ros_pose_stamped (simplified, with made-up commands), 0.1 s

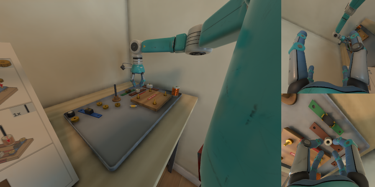R 503 -506 60, 1 0 -100, -4 -100 0, 37, tips 0 -26 123, 25 0 123, 0 25 123, -25 0 123. L 339 -19 424, 28 -96 -7, -92 -25 -29, 126, tips 0 73 123, 73 0 123, 0 -73 123, -73 0 123. Base. Head -51 24. Camera 134 -72 250, 57 -71 -41, -78 -62 0
right_pose: {position: {x: 0.5028, y: -0.5060, z: 0.0600}, orientation: {x: 1.000, y: -0.021, z: 0.005, w: 0.000}}
right_gripper: {position: 0.0375}
right_thumb: {thumb_x: 0.0000, thumb_y: -0.0258, thumb_z: 0.1230}
right_index: {index_x: 0.0251, index_y: 0.0000, index_z: 0.1231}
right_middle: {middle_x: 0.0000, middle_y: 0.0251, middle_z: 0.1231}
right_ring: {ring_x: -0.0251, ring_y: 0.0000, ring_z: 0.1231}
left_pose: {position: {x: 0.3387, y: -0.0195, z: 0.4244}, orientation: {x: 0.513, y: -0.522, z: 0.600, w: 0.324}}
left_gripper: {position: 0.1261}
left_thumb: {thumb_x: 0.0000, thumb_y: 0.0727, thumb_z: 0.1231}
left_index: {index_x: 0.0728, index_y: 0.0000, index_z: 0.1231}
left_middle: {middle_x: 0.0000, middle_y: -0.0728, middle_z: 0.1231}
left_ring: {ring_x: -0.0728, ring_y: 0.0000, ring_z: 0.1231}
base: {forward: 0.0000, left: 0.0000, turn_left: 0.000}
head: {pan: -0.898, tilt: 0.418}

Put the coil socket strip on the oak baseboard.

right_pose: {position: {x: 0.5014, y: -0.5064, z: 0.0355}, orientation: {x: 1.000, y: -0.021, z: 0.005, w: 0.000}}
right_gripper: {position: 0.0376}
right_thumb: {thumb_x: 0.0000, thumb_y: -0.0260, thumb_z: 0.1230}
right_index: {index_x: 0.0255, index_y: 0.0000, index_z: 0.1232}
right_middle: {middle_x: 0.0000, middle_y: 0.0255, middle_z: 0.1232}
right_ring: {ring_x: -0.0255, ring_y: 0.0000, ring_z: 0.1232}
left_pose: {position: {x: 0.3386, y: -0.0196, z: 0.4244}, orientation: {x: 0.513, y: -0.522, z: 0.600, w: 0.323}}
base: {forward: -0.0001, left: 0.0000, turn_left: 0.000}
head: {pan: -0.896, tilt: 0.416}
